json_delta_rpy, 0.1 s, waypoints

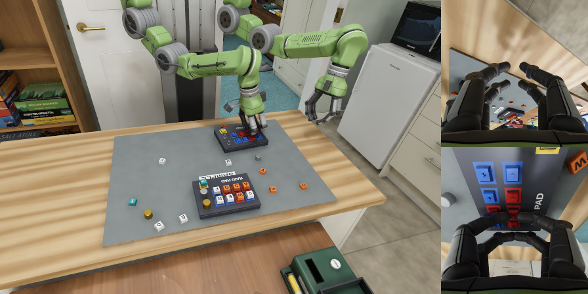R 431 176 42, -1 22 -97, -99 -15 -2, 9, tips 19 -13 131, 18 11 131, -18 6 131, -18 -6 130. L 471 386 96, 13 -20 -97, 84 54 0, 14, tips 19 15 147, 18 -15 146, -18 -15 146, -18 15 147. Base. Camera 1118 -107 546, -76 18 -63, 20 98 4

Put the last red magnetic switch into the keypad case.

{"right": {"position": {"x": 0.3, "y": -0.7, "z": -3.9}, "grip": 0.00, "thumb": {"thumb_x": -0.2, "thumb_y": 9.8, "thumb_z": -6.5}, "index": {"index_x": 0.0, "index_y": -15.0, "index_z": -9.8}, "middle": {"middle_x": 0.0, "middle_y": -14.0, "middle_z": -8.9}, "ring": {"ring_x": 0.0, "ring_y": 13.6, "ring_z": -9.2}}, "left": {"position": {"x": -0.2, "y": -0.7, "z": 0.6}, "thumb": {"thumb_x": 0.0, "thumb_y": 0.7, "thumb_z": -0.3}, "index": {"index_x": 0.0, "index_y": -0.3, "index_z": 0.1}, "middle": {"middle_x": 0.0, "middle_y": -0.3, "middle_z": 0.1}, "ring": {"ring_x": 0.0, "ring_y": 0.2, "ring_z": -0.5}}, "base": {"forward": 0.4, "left": 0.5, "turn_left": 0.0}}
